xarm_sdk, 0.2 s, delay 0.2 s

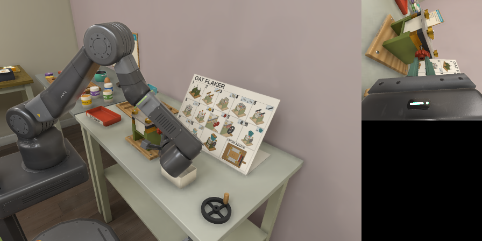R 438 -261 974, 48 87 -13, 26 0 97, 16. Base. Camera -20 -872 1431, 59 66 -47, 76 -65 2
arm.set_servo_cartesian([438.0, -261.0, 973.6, 97.5, -13.2, 149.6])
arm.set_gripper_position(127)
base.move(0.0, 0.0, 0.0)

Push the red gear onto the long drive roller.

arm.set_servo_cartesian([437.9, -256.8, 974.1, 97.5, -13.2, 149.7])
arm.set_gripper_position(0)
base.move(0.1, -0.1, 0.0)
